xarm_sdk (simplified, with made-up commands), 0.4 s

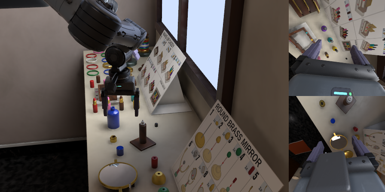R 290 -245 206, 0 0 -100, 98 -18 0, 94. L 365 246 207, 44 0 -90, 76 -54 37, 94. Base. Camera 219 -1305 799, 13 88 -45, 99 -15 -1
right.set_servo_cartesian([290.1, -245.0, 205.6, 180.0, -0.1, 79.5])
right.set_gripper_position(850)
left.set_servo_cartesian([365.4, 245.6, 206.7, 157.8, -13.6, 60.3])
left.set_gripper_position(850)
base.move(0.0, 0.0, 0.0)

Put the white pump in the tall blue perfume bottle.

right.set_servo_cartesian([295.6, -239.0, 203.1, 180.0, -0.1, 79.5])
right.set_gripper_position(488)
left.set_servo_cartesian([353.8, 228.8, 200.1, 155.3, -16.4, 55.4])
left.set_gripper_position(705)
base.move(0.1, -0.1, 0.0)
